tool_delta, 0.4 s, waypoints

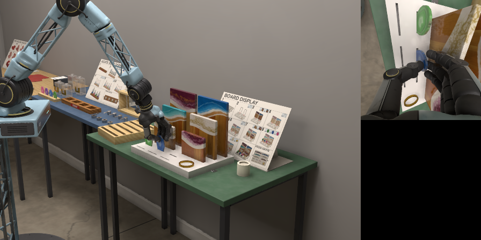R -105 715 2059, 27 92 28, 71 -39 58, 0, tips 0 -4 172, 30 21 178, 0 19 179, -30 21 178. Base. Camera 812, 0 29 96, 100 0 0

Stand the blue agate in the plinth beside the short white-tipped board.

R499498509t500509496i500500500m500487495r500501500 B500500500
